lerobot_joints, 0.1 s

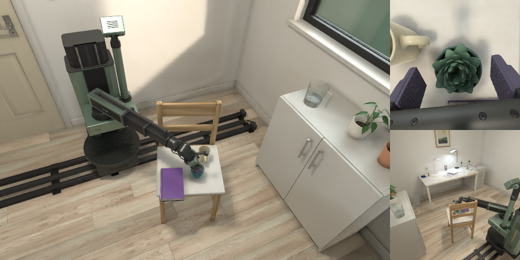R joints -31 142 135 21 -70 -48, 650 438 562, 12 47 -87, 97 -24 0, 94. Torso joints 252. Base. Camera 1473 -25 1870, -61 31 -73, 40 91 6
{"j1.pos": -31.3, "j2.pos": 141.7, "j3.pos": 135.3, "j4.pos": 21.5, "j5.pos": -69.7, "j6.pos": -48.4, "grip.pos": 100, "t1.pos": 251.7, "forward.pos": 0.0, "left.pos": 0.0, "turn_left.pos": 0.0}

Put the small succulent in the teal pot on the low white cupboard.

{"j1.pos": -31.2, "j2.pos": 141.3, "j3.pos": 134.9, "j4.pos": 21.8, "j5.pos": -69.5, "j6.pos": -48.7, "grip.pos": 100, "t1.pos": 223.7, "forward.pos": 0.0, "left.pos": 0.0, "turn_left.pos": 0.0}
